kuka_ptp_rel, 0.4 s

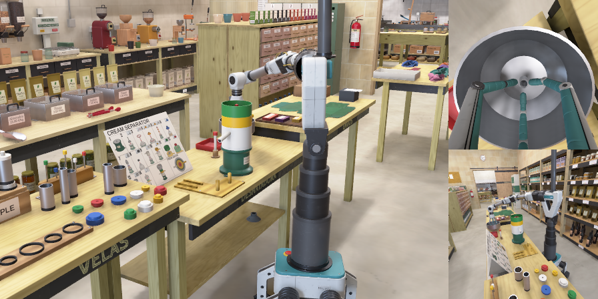R joints 73 80 -100 42 -70 69 -44, 402 -775 56, 0 0 -100, -100 -5 0, 29, tips 0 -21 199, 18 10 199, -19 11 198. Torso joints 343. Base. Camera 128 1944 773, 12 -95 -29, -99 -13 0

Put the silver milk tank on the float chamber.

PTP_REL {A1 -2.52, A2 -1.39, A3 -0.07, A4 -1.88, A5 2.25, A6 -1.54, A7 -1.19}
GRIP(33.0)
SET_thumb({thumb_x 0.0, thumb_y -0.6, thumb_z 0.5})
SET_index({index_x -0.4, index_y -0.8, index_z 0.6})
SET_middle({middle_x 1.0, middle_y -0.8, middle_z 0.6})
